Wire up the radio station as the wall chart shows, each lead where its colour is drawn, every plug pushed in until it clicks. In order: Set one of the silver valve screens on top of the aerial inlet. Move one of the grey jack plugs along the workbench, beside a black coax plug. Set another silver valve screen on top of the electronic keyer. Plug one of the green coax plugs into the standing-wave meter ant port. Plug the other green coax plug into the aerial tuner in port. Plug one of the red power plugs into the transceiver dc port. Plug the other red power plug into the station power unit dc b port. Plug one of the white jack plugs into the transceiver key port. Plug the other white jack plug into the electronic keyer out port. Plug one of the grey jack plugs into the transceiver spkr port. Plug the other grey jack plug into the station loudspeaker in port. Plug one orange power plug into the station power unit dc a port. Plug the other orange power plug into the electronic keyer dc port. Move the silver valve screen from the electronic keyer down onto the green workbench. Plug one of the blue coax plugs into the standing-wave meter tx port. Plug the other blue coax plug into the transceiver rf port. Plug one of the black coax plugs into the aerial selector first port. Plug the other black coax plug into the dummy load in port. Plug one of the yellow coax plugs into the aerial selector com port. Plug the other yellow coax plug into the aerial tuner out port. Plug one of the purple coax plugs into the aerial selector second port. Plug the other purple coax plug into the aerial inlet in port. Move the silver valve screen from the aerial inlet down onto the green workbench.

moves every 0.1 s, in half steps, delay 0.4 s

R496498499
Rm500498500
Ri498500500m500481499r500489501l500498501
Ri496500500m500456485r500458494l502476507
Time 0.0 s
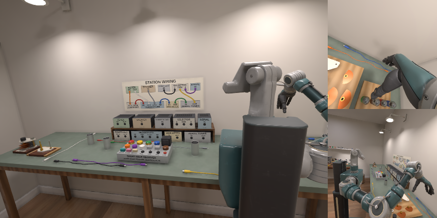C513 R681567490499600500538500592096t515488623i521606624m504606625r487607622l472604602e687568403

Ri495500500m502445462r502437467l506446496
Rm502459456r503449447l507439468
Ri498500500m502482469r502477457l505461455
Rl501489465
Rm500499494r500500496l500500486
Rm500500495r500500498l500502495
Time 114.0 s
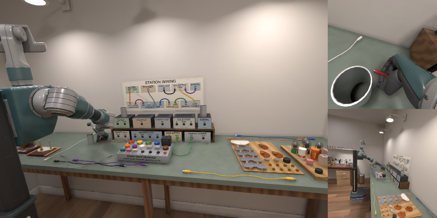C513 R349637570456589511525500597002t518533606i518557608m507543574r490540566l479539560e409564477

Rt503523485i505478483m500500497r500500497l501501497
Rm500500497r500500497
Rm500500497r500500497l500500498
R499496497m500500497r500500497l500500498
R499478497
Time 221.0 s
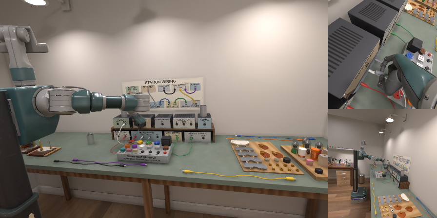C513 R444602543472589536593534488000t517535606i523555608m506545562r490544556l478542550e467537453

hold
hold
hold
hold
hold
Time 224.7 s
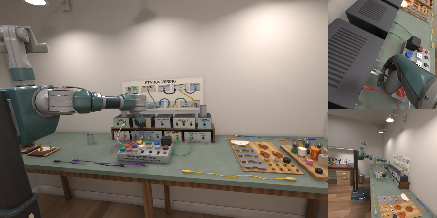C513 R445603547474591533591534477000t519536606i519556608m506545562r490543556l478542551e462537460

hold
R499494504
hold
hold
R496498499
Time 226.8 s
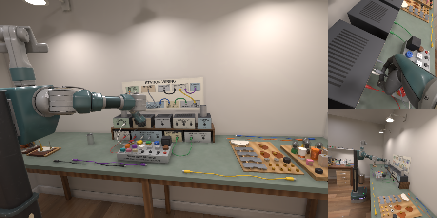C513 R445602548474591533591534477000t518536606i519556609m506546562r490544556l477542550e461537460

Rt503523484i506478482
R498496499t503525482i506476480
R497494501t503523484i506477482
R499492504t503525482i506476480
hold
hold
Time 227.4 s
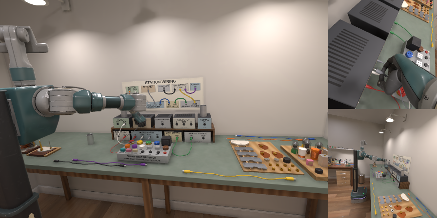C513 R445602548474591533591534477000t518536606i519556608m506545563r490544556l478542551e461537461

R497496503i506475479
hold
hold
hold
hold
hold
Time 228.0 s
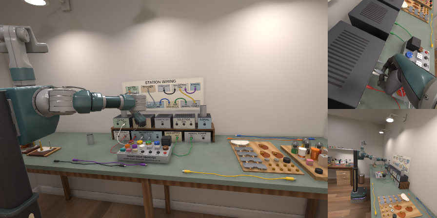C513 R445601549474591533591534477000t518537606i518556609m506545563r490544556l478542551e461537461

hold
R497494503
R495494507t504526480i507474477
R497494509
R498494512
R497494514
R497494516
R497494516
R498492518
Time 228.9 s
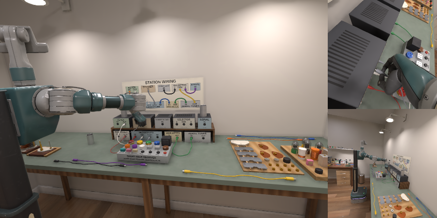C513 R445601549474591533591534477000t518537606i518556609m506545563r490544556l478542551e460537462

hold
hold
hold
hold
R496494505t504519487i505478484
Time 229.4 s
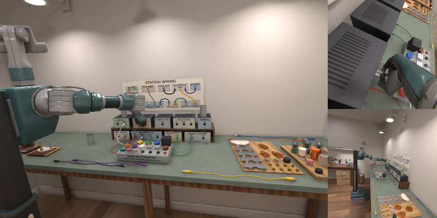C513 R446601551474591533591534477000t517537606i518557609m506545563r490544556l478542551e459537463

R498496499t502507496i502491495
R497496497t500499500i500501500
Rt500499500
Rt500498500i500501500
Rt500497500i500501500
R496498499t500494500i499505499m500500502r500499501l500499501
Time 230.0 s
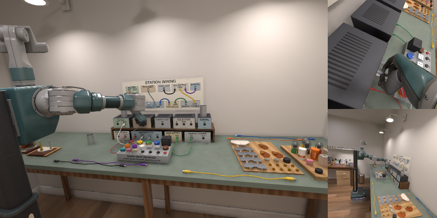C513 R446601551474591533591534477000t517537606i519557609m506545563r490544556l478542551e460537463

Rt500494500i499507498m500499506r500500503l500499502
Ri499506498r500499505l501499504
Ri500502499m500500506r500498507l501498506
Ri500499500m500500506l501499503
Rt501499501r500500502l500500502
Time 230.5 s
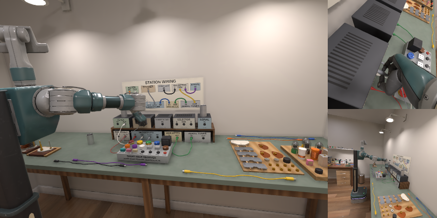C513 R445601551474591533591534477006t517532606i518563609m506545564r490543556l477542551e460537462

Rr500500502l500500502
Rm500500501
Rm500500501r500499503
Rr500499501l501500501
R498496495501498498500r500499501l501499501
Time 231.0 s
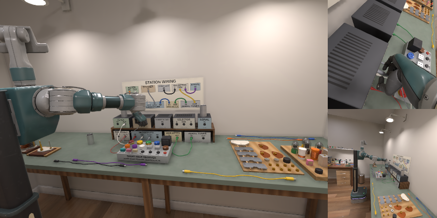C513 R446601551474591533591534477011t517529606i517566607m506544573r490541563l478540557e460537462

R495484483501488496500t500503499i500498500m500500499r500500499
R492472469502478494500t500501499i500499500m499500500r501500500
R487472459503464492500t500503499i500498499m500500499r500500499e536478458
R481482457503452491500t500499500i500499500m500500501r500500501
R477490458506444489500i500500501
R476494460508444490500i500500501
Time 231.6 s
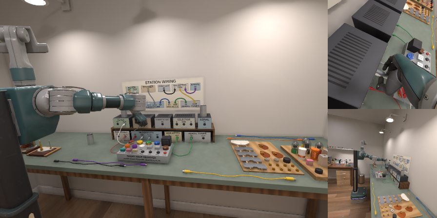C513 R445600550474591533592533480010t518529607i517565608m506543574r490540566l479539559e461537461

R476496460508444490500
R474496459510444491500
R474498459511444493500
R474498459511446493500e525490441
R475498462510446495500
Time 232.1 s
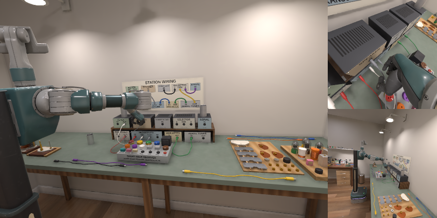C513 R441595540469592525594526521009t517529606i518564608m506543574r490540566l479539559e470533449

R473498463512444496500
R473500461511444498500
R473498461513444500500
R473498461513444500500
R473500461512446502500
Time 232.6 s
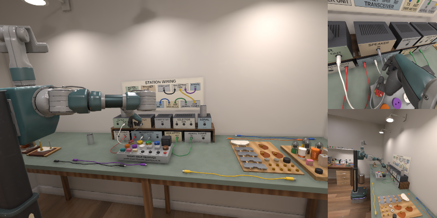C513 R435595529465592518574516565009t517529606i518564608m506543574r490540566l479539559e477532434

R475500463512448502500
R478500467509452503500
R482498472508460503500
R486498480508472503500
R491498488504484501500
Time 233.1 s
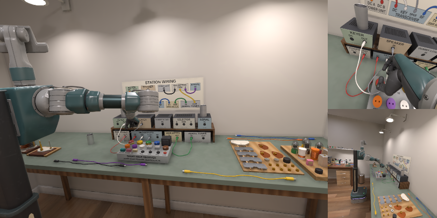C513 R429595519459591509534506594009t517529606i518564608m506543574r490540566l479539559e480530421

hold
hold
hold
hold
R494500498
